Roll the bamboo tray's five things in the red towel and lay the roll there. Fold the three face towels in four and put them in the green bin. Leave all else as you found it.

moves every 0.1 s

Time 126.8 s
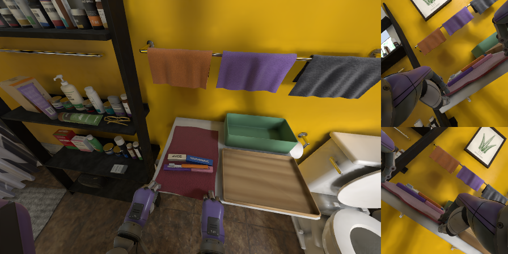C545 R516631282511574566512433573002t515536625i525552626m507554626r490541561e582598228 L466631290511574566488567427002t515461624i523442625m507444626r490459560e397583206 E509545

R501495502 L500494503499500500500
R501491504499500500500i498495498r500501499e502497506 L501490504
R501487506498501500500e503496508 L501487505498500500500
R501485507497500501500t501514496i498494498 L501485507498500500500
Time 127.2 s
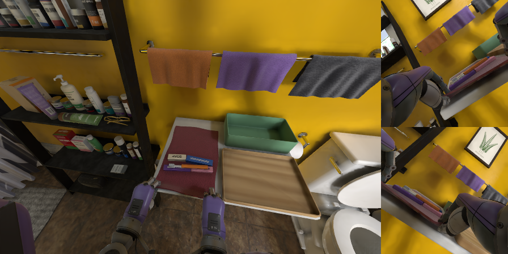C545 R515627287511576564512435575001t515536625i524551626m507552626r490542560e582597234 L466627295511576564488565425001t515460624i523442625m507446625r490459560e396583209 E509545

R502484509497500501500t501515496m499494497r500500499 L501485508497500501500t500493498i500502499m499504498e494498510
R502485510497500500500t501516495r500500498 L502485509496500501500t501492498i500503499m499505498r500500499
R502486511496500500500t501518494i498492497m499493496 L502486512496500501500t501491497r500499498
R502486513495500501500t501519494m499492496r500501498 L502486514495500501500t501490496i499503499m500506497r500499498
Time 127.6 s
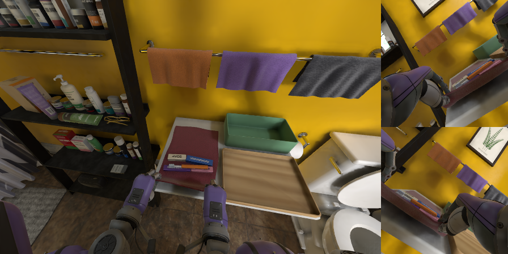C545 R516621291510579561512438578000t515536625i524552626m507552626r490542559e584595237 L467622299510579561487561422001t515460624i524442625m506446625r490458559e394583214 E509545

R502488513494500501500t501520493i497491496r500501498 L501488514494500501500t501489496i499504499m500507497r500499498
R502489515494500501500 L502489514494500501500t501488496r500499498
R503490516493500501500e502492514 L502490515494500501500m499507497
R503490516493500501500r500500499 L503490516493500501500i499505498
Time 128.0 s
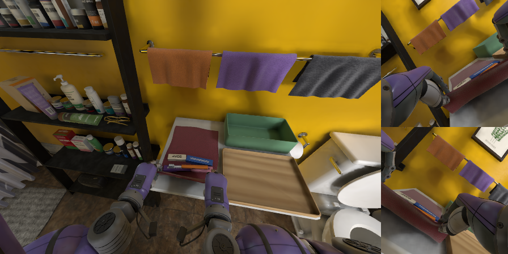C545 R518616294509585552514447584000t515536626i524551626m507552626r490543557e585592237 L468616302509585552486553416000t515459624i523443625m506446625r490457557e394584219 E509545

R503491517492500501500m499492496 L503491517492500501500m499508496r500500499
R503493517492500501500 L503493517491500501500
R503494518490500501500 L502493518490500502500
R503495519489500502500 L502495519489500502500
